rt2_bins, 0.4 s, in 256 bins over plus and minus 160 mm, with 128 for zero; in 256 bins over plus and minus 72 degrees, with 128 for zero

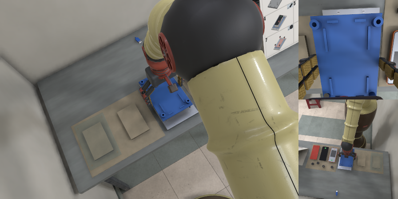R 510 -348 70, -1 1 -100, -46 -89 -1, 125. Base. Camera 236 -27 900, 33 -29 -90, -82 -55 -13

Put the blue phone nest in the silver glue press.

0 126 123 116 128 128 127 29 128 128 128
